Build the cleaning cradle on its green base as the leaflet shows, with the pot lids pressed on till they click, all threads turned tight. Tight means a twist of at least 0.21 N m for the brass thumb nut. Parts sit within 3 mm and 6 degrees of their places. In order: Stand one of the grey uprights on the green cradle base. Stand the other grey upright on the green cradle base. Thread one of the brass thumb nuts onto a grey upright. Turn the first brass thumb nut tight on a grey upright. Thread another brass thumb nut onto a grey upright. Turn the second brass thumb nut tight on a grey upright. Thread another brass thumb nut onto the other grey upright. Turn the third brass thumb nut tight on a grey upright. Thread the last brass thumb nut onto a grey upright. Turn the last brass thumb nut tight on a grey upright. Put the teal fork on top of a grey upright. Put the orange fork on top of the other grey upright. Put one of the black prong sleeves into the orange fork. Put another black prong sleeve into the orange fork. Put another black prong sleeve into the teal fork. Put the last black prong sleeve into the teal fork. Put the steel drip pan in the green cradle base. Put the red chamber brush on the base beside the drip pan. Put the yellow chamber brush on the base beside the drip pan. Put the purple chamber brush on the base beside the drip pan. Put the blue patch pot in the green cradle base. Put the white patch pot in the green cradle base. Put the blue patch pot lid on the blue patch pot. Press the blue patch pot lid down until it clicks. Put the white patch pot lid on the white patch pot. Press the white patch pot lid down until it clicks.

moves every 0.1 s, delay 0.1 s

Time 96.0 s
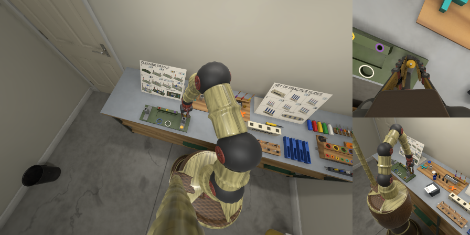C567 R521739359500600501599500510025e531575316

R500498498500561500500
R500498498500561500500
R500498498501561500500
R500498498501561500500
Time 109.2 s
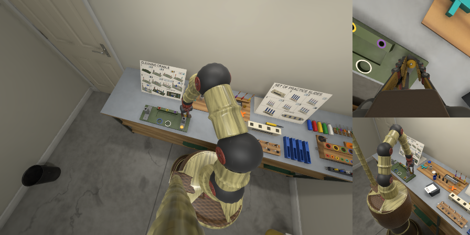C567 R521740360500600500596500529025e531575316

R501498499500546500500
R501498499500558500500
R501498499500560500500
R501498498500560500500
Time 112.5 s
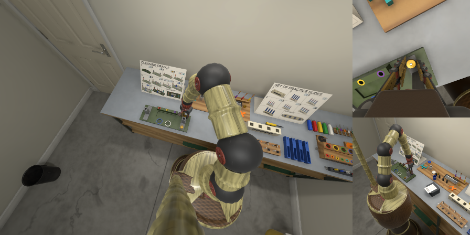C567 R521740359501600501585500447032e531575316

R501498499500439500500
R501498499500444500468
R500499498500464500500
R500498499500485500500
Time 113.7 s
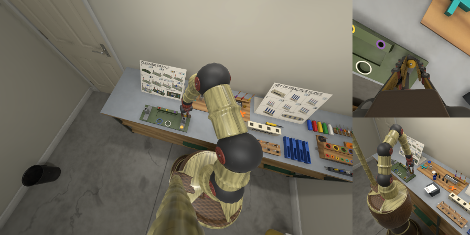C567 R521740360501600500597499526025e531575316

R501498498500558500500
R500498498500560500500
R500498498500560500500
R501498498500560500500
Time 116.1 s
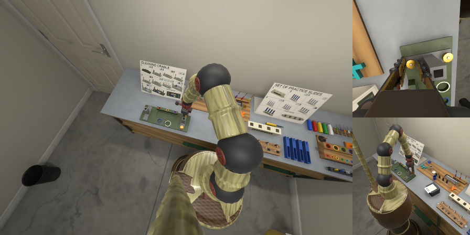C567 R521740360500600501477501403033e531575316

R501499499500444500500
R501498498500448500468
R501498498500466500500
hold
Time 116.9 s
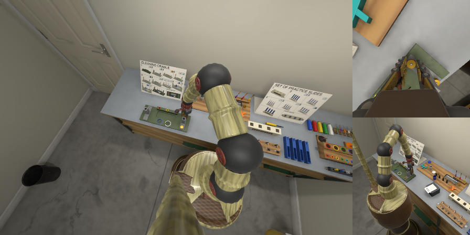C567 R521740359500600501545501411026e532575316

hold
hold
hold
R501498498499524500500
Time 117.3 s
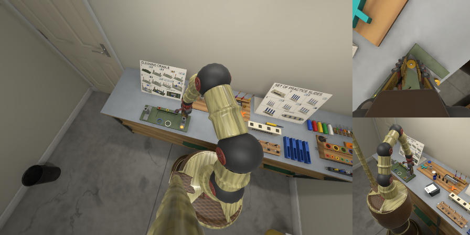C567 R521740359500600501545501411025e532575316

R501498498499548500500
R501498499499562500500
R503498499500564500500
R502497498501564500500
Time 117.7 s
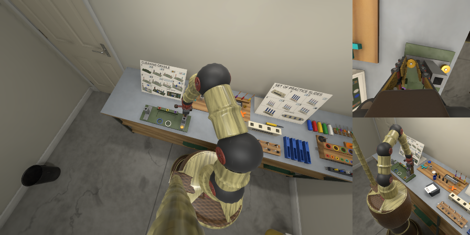C567 R522740359500600500484500401026e532575316

R501497498500560500500
R502498497500540500500
R500498499500517500500
hold
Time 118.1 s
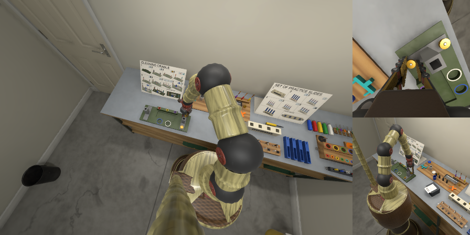C567 R521740359500600501426500432025e532575316

hold
R501497499500500500510
R501497499500500500509
hold
hold
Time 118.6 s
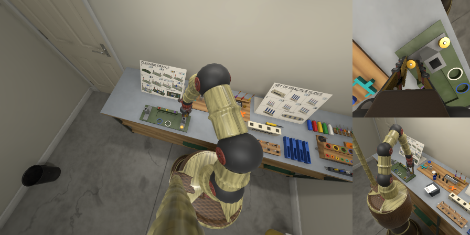C567 R521740359500600500426501433026e531576316

hold
hold
R501496499
R504483501500498500500
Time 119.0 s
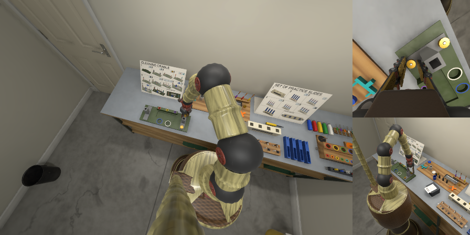C567 R521740360500600500426500433034e531575316

R511469505500494500500
R525462512500487500500
R539466519500480501509
R550474526500474501500
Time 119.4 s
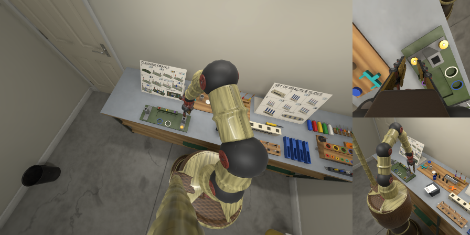C567 R528728363500600501435501424034e539567312

R556483529500470500500
R558490531500469499500
R558493530500468499500
R558494530500468499500
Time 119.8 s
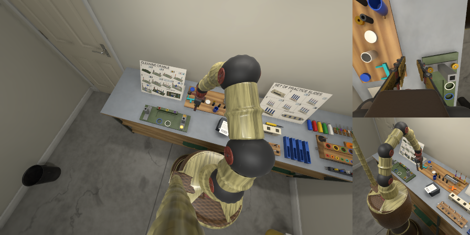C567 R550722375499600500471500404038e552567315

R558494529500468499500
R559494530501468499500
R559495530501468500500
R556499528501469500500
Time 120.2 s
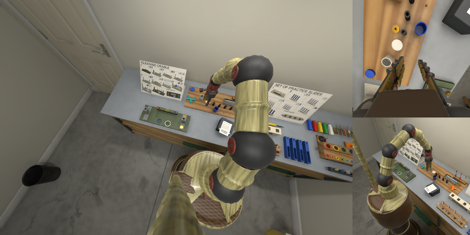C567 R570721386500600500510500400043e562571319

R551505526501472499500
R539515520501479499500
R525522513501486499500
R512523504500493499500
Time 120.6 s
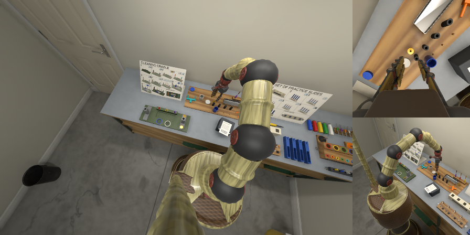C567 R592725398499600500548500413043e574583325

R503518500
R500509498
hold
R500498499
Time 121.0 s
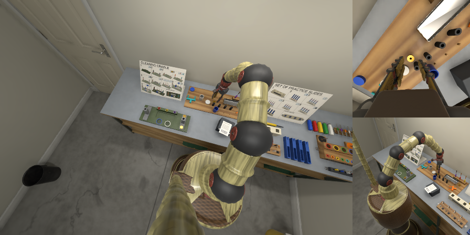C567 R594731398500600499552499415043e574587327

hold
hold
hold
R500510500
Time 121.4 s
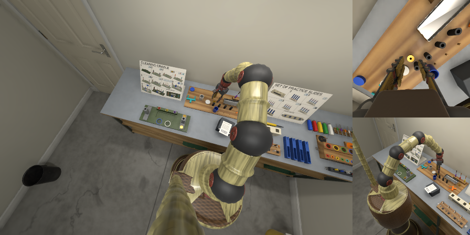C567 R594731398500600500552500415043e574587327

R500522500501500500474
R500529498
R501524499
R501515499
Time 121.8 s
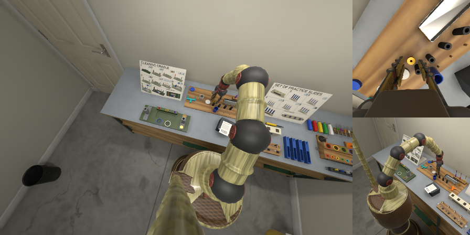C567 R594739399500600500552500415043e575592329

hold
R500499498
hold
hold
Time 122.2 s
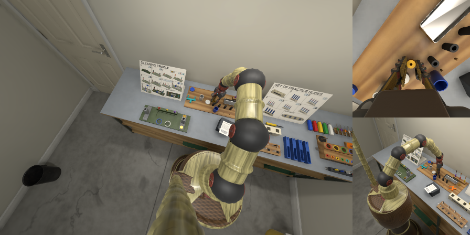C567 R594743399500600500552500415026e575595330

hold
hold
hold
R499480498500498500500
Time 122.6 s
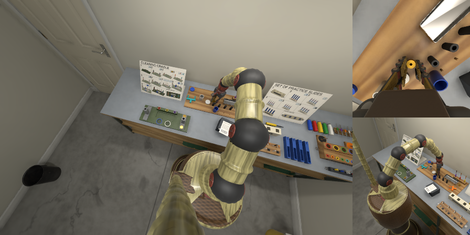C567 R594743399500600500552500415025e575596330

R495462497500495500500
R483452495500486500500
R470460489499477500500
R457472487500466500500
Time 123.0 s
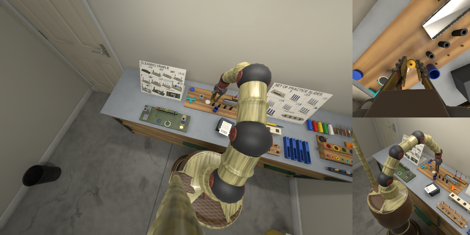C567 R587728397501600501567500425025e570583326

R449482486500459501500
R444490485499456501500
R444493484499455501500
R444494483500455501500
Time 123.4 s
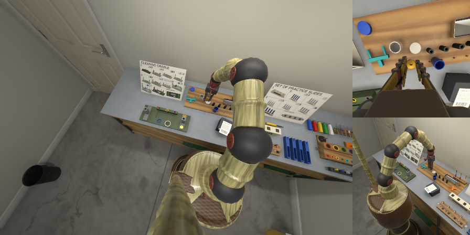C567 R565724391500600500597500477025e559575322

R444493483500455501500
R444493483500455501500
R444494484500455501500
R445494484500456501500
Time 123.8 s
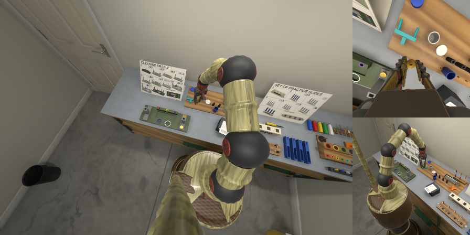C567 R545722386500600500595500532025e549572319

R445493484500456501500
R444494483499455501500
R444494484500455501500
R444493484500455501500
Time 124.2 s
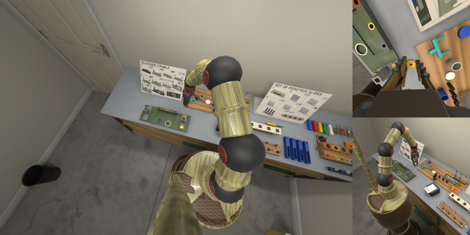C567 R519720379500600500551500586025e533569315

R445493484500455501500
R445494483500455501500
R444494484500455501500
R444494484500455501500
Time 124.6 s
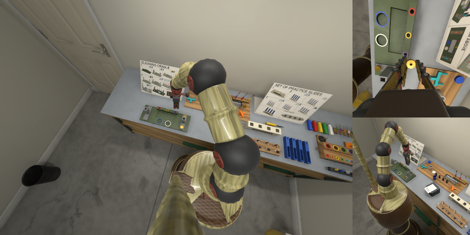C567 R499718374500600500497500600025e524568312

R444493484500455501500
R445493484500455501500
R444493484500456501500
R444494484499456500500
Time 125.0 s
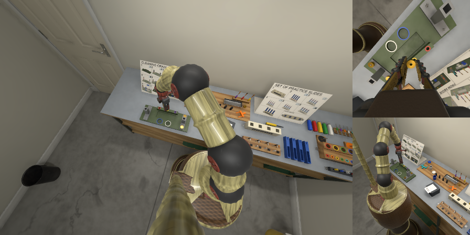C567 R476716368501600500438501578025e512568307

R444494484499455500500
R445493484500455501500
R446495483500455502500
R447500484500457502500
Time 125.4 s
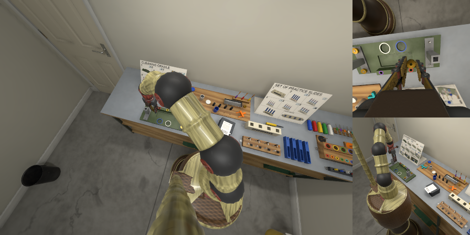C567 R454714362502600500403502526025e501571303

R451508486500460501500
R462523489500469501500
R475534492500479501500
R489536495500489501500
